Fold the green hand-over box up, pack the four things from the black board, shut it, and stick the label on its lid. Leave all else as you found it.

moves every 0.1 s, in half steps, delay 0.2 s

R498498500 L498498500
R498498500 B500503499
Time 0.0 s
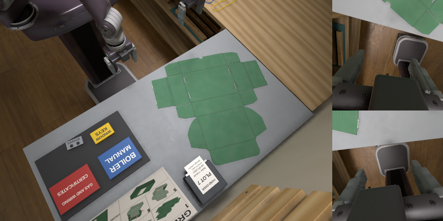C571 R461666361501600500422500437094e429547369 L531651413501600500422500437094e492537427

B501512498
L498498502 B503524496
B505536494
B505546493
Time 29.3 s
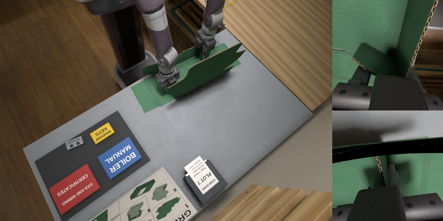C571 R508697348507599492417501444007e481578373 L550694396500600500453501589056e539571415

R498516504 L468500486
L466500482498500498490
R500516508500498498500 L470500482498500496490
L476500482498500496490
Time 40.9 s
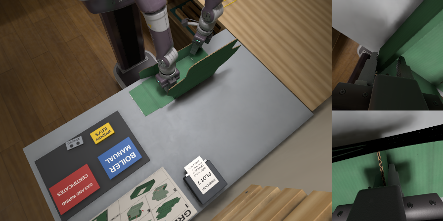C571 R508697348506600492416501446008e482577371 L543687397495600504444501417042e538563409

L524532454486538486500
L524534452
L520524456496504496489
L520514460498502496500
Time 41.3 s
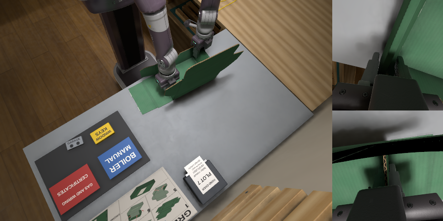C571 R508697348506600492416501446009e482577371 L548691392507600497421504439034e537568408

L516510462498500494490
L514506472500500492490
L514504476502498492490
L516502480502498494490
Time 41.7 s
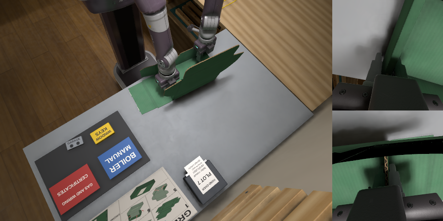C571 R508697347506600492416501446010e482577371 L551693390507600496420503441023e539569407

L512500482502498494491
L508498482502496494491
L508498484502496496491
hold
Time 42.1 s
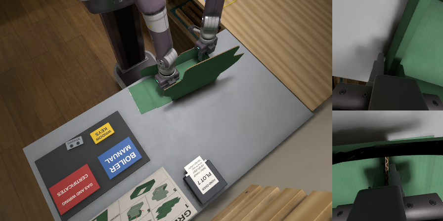C571 R508697347506600492415501447010e482577371 L552693390508600496419504441017e539569408

L506502484504496494500
L506508486
L506512486
hold
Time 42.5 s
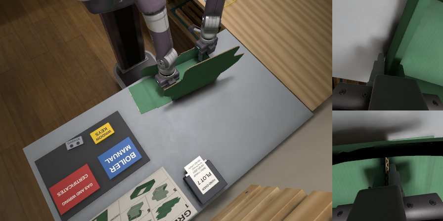C571 R508697347506600492416501446010e482577371 L552693389508600495419503442017e540569408

hold
R502510510 L504510490504496494500
R504506508 L502508494504500494500
R508502502 L500502498504502494500
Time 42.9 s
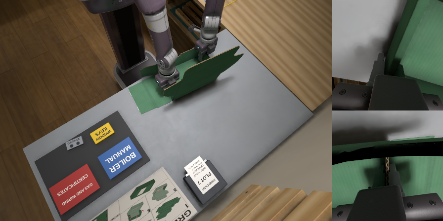C571 R508697347506600492416501446010e482577371 L552693389508600495418504442017e539569408

R514496494498492500500 L498498500
R520496484 L500496498506498496500
R522496478498492498500 L500496498506498496500
R516498482
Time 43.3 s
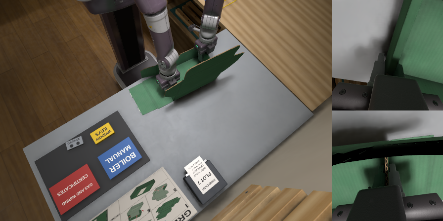C571 R509697346505600492416500445010e483578371 L552693390508600495417504444015e539569409

R510500486496494500500 L500502500
R504506494 L500510502
R502510498 L500516502
R502512502
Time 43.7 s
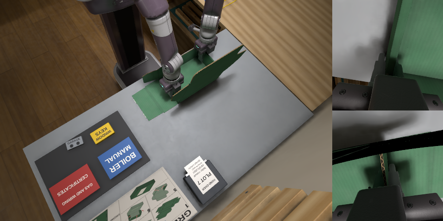C571 R513697342506600493417501444008e483580370 L552693389508600495418504443014e539569408

hold
hold
R502502502498496500533
R500496502
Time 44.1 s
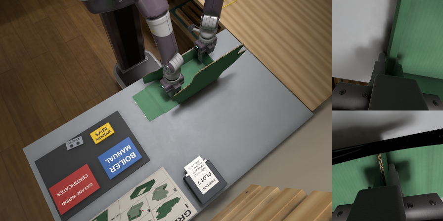C571 R513697342506600492418500443008e483580370 L552693390508600495418504443014e539569408

R500494502
R502492500498498500522
R520488504496500496500
R538482510490500494500
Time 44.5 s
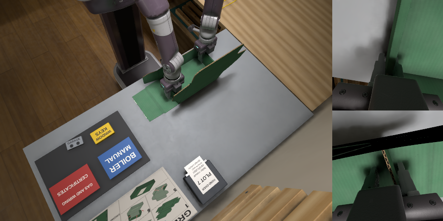C571 R513696342506599491418500442055e483579370 L552693390508600495418504443014e539569408

R546482518486500492500
R546486524484500488500
R550492520480498486500
R556496512478498484503
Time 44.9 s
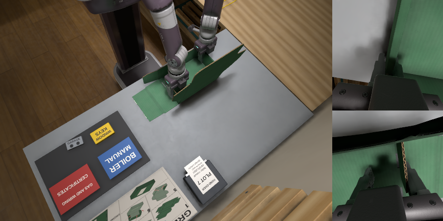C571 R521693345511598484418499442062e486577377 L552693390508600495418504443014e538569408

R558498500486500488500
R550498490494500494500
R530500490
R506500500502500500500
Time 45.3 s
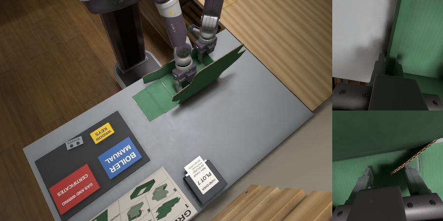C571 R533692347519594472419500442065e489581383 L552693390508600495418504443014e538569408

R480502520514500508500
R458508540526500518500
R458512544528500520500
R466516536522500516500
